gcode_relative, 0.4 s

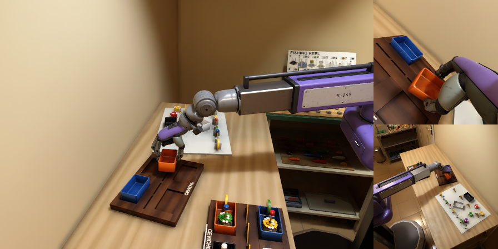R 757 226 78, 4 3 -100, 99 15 4, 51, tips 15 13 122, 24 79 123, 6 79 123, -8 28 66, -17 31 57. Base. Camera 522 957 599, 20 -87 -46, -97 -23 1

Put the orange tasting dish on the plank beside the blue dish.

G91 G1 X-29.1 Y92.5 Z-3.0 A0.8 B-1.0 C-9.5 S35.8
M100 (ring) 0.1 0.2 -1.0
